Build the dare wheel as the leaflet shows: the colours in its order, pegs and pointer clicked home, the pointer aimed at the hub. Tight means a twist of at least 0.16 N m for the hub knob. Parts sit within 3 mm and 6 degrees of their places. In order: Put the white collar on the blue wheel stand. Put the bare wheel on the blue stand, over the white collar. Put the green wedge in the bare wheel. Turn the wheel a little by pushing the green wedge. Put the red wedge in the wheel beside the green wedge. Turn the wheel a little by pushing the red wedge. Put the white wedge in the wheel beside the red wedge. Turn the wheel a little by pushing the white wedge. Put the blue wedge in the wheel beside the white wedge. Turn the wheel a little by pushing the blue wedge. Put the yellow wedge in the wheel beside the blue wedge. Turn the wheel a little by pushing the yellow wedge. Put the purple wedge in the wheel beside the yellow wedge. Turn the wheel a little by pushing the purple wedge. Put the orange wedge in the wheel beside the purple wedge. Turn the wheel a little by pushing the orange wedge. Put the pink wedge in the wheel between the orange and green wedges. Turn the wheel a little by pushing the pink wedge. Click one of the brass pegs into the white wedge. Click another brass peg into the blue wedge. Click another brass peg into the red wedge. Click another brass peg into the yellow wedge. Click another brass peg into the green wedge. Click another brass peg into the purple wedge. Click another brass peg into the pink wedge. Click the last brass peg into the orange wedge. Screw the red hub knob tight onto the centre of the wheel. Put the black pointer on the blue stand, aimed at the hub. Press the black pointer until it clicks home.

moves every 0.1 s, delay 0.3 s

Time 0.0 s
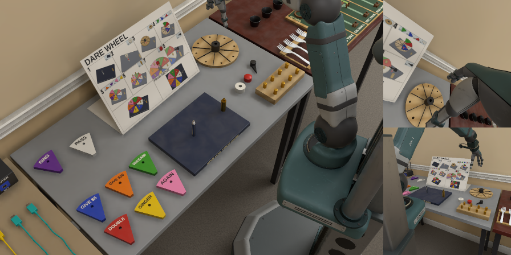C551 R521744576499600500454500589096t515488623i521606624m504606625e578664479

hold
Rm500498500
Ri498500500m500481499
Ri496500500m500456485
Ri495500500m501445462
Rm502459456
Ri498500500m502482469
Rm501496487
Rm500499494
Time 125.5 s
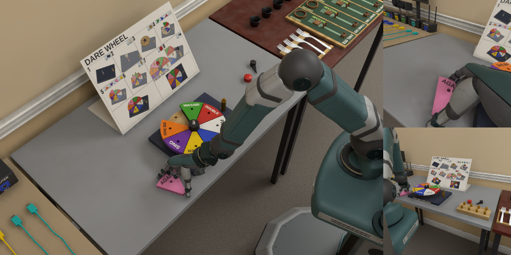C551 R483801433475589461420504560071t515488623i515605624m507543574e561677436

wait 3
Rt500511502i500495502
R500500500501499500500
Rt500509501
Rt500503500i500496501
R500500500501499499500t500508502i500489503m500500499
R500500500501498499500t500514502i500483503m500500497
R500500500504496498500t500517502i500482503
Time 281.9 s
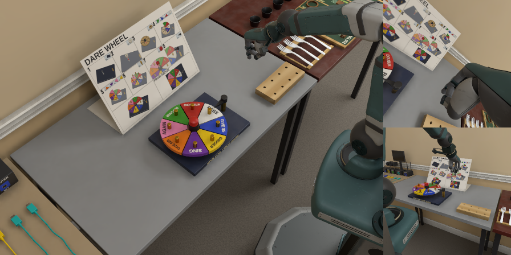C551 R548748525500600500441500581009t519536609i516574629m505547598e614653442

Rm500510499
Rt500497499
Rm500502500
hold
hold
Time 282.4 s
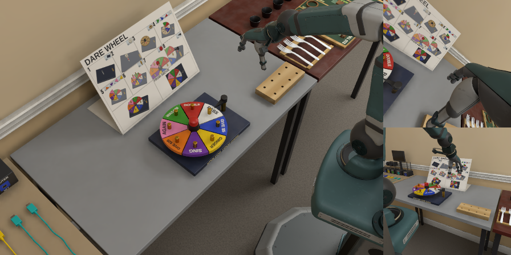C551 R548748525500600500441500581096t515489623i521605624m504605625e614653442

hold
hold
hold
hold
hold
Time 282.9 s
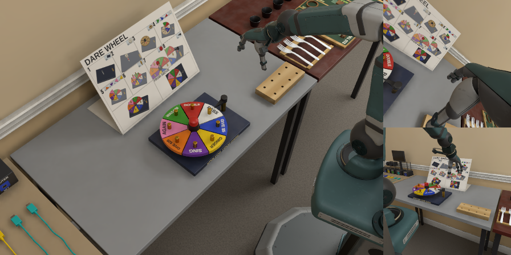C551 R548748525500600500441500581096t515488623i521606624m504606625e614653442

hold
hold
hold
hold
hold
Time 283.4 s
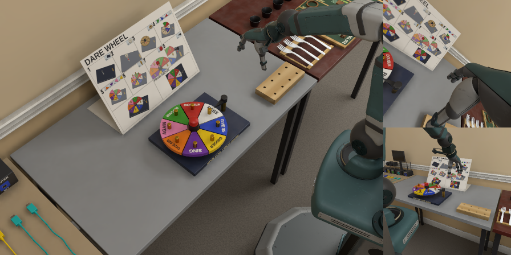C551 R548748525500600500441500581096t515488623i521606624m504606625e614653442

done
